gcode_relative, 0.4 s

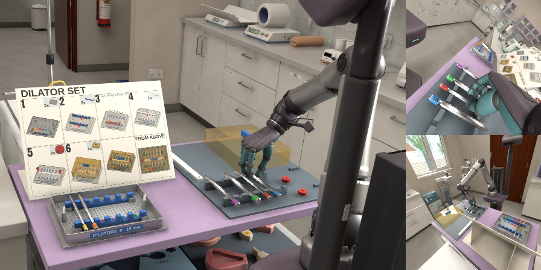R 434 -39 68, 0 7 -100, -1 100 7, 13, tips 15 33 125, 24 61 126, 6 61 125, -10 40 66, -21 39 60. Base. Camera -605 758 679, 80 -47 -36, -48 -87 8

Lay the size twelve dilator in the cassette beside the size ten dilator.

G91 G1 X0.2 Y2.0 Z-14.6 A0.0 B0.0 C0.0 S16.6
M100 (thumb) -0.1 -2.3 0.1
M100 (middle) 0.0 2.2 0.1
